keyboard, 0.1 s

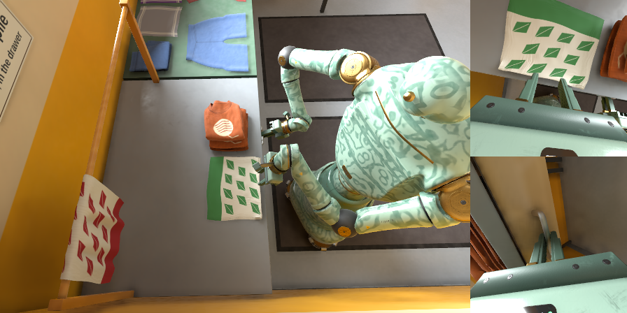R 124 1175 648, -82 57 -1, 57 82 1, 10. L 93 986 357, -37 93 -1, -1 1 100, 40. Base. Camera 1896, -1 91 41, 100 1 0

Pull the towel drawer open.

R> d6 s1 x5
